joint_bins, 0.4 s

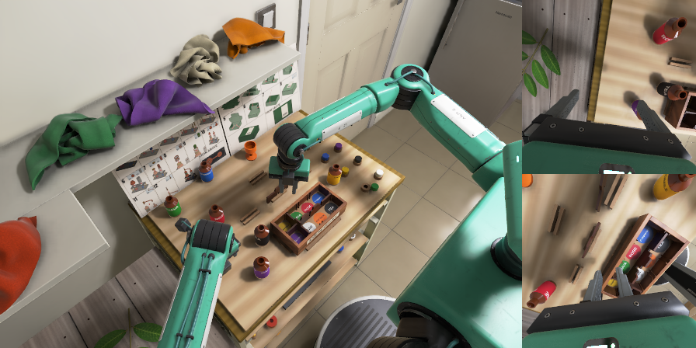R joints 98 15 -96 94 -82 85 -51, 556 26 131, -1 0 -100, -77 -64 0, 26. L joints 109 70 -105 123 89 -83 52, 502 343 151, 17 0 -98, 0 -100 0, 110. Torso joints 555. Base. Camera 163 466 953, 47 -40 -79, -68 -74 -3

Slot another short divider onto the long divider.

123 132 121 110 124 122 199 60 128 128 128 128 128 128 128 255 128 128 128 128
